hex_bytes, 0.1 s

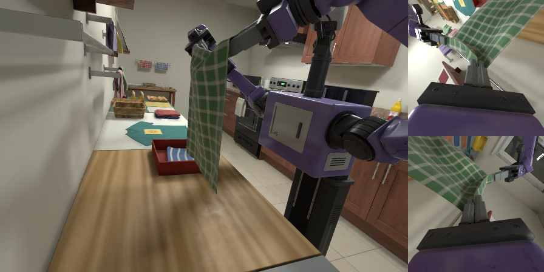R -15 -52 670, 7 28 -96, 72 -68 -15, 6. L 60 -56 467, -65 45 62, -31 58 -75, 5. Base. Camera 393, 3 30 95, 99 -11 0

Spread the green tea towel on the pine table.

79D7A0892800800800F207A88A28117DA8157F5FFF800800800
